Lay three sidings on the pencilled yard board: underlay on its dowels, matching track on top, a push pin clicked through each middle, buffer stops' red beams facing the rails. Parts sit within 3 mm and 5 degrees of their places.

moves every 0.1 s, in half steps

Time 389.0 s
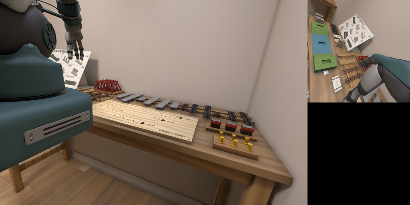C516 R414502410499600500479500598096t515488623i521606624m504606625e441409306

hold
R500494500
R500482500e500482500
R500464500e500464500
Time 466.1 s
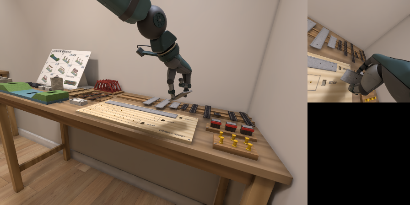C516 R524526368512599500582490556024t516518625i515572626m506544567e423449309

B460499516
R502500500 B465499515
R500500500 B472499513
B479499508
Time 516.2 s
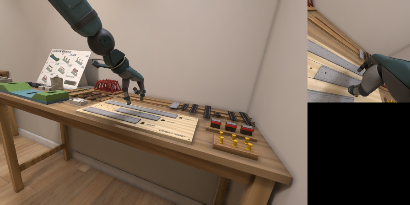C516 R484538386513599504572488569031t515515624i515579625m507544574e407432318

R500488488518530516500
R500488488520530515500
R498488488520530515500
R496488488518528516500
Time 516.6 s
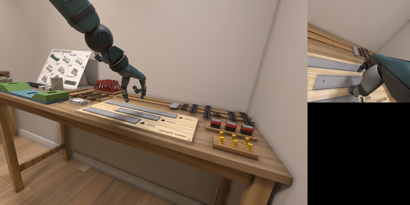C516 R484535384503599516586489550031t515515624i515579625m507544574e407430316

R498486488520528515500
R498488488520528515500
R499490490516524514500
R499492492512518510500
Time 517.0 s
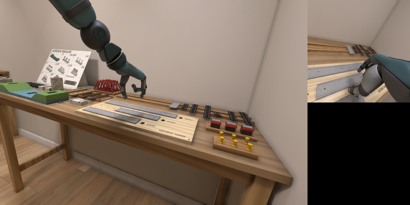C516 R483533382497595530595493531031t515515624i515579625m507544574e406427314

R499496496507510505500
hold
hold
hold
hold
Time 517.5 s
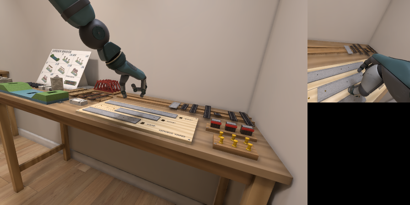C516 R483532382496594533596494527031t515515624i515579625m507544574e406427314

B504500497
B512500493
R500500500 B521500488
B530500484
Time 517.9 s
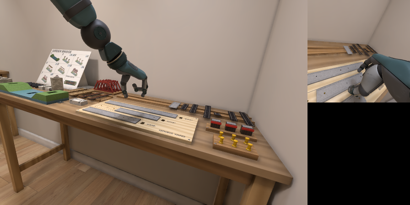C516 R484532384497594533597494525031t515515624i515579625m507544574e406427317

B538499478
B546499473
B552499470
R500500500 B559498468
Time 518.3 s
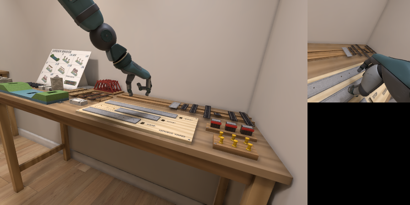C516 R488532391499594533598494518031t515515624i515579625m507544574e405427330

B564498463
B568498461
R501502502 B571498460
B573497457
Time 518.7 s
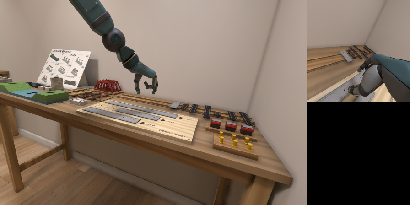C516 R495532403503594533600494507031t515515624i515579625m507544574e406427351

B574497456
R502500499 B574497457
B573497459
B570497460
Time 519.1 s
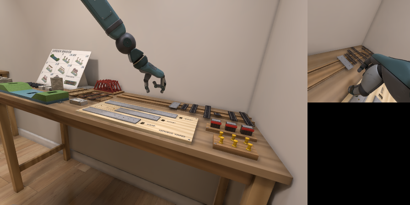C516 R505532413507594532600494494031t515515624i515579625m507544574e410427374

B567497462
B563498465
B557498468
B551498471
